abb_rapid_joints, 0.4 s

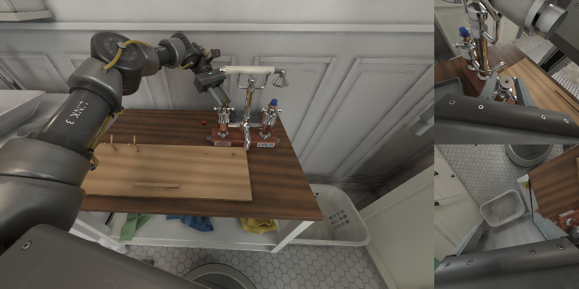R joints -27 146 43 97 -83 48 135, 472 -360 271, 0 0 -100, 0 100 0, 110. L joints 109 16 -130 44 -20 99 -126, 625 138 185, -48 -70 -53, -82 57 0, 38. Torso joints 580. Base. Head 16 44. Camera 129 22 459, 69 20 -70, 28 -96 0
T_ROB_R: MoveAbsJ [-26.8,146.4,43.4,96.9,-83.1,47.7,134.7], vmax, fine, tool0;
T_ROB_R: g_MoveTo 110.0;
T_ROB_L: MoveAbsJ [108.8,16.0,-130.0,44.2,-19.8,99.1,-126.1], vmax, fine, tool0;
T_ROB_L: g_MoveTo 38.0;
Set_torso [579.8];
Set_base [0.0,0.0,0.0];
Set_head [16.0,44.2];

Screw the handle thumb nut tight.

T_ROB_R: MoveAbsJ [-26.8,146.3,43.4,96.9,-83.1,47.7,134.6], vmax, fine, tool0;
T_ROB_L: MoveAbsJ [107.8,37.3,-105.3,77.8,-33.5,53.2,-109.8], vmax, fine, tool0;
Set_base [0.1,0.0,0.0];
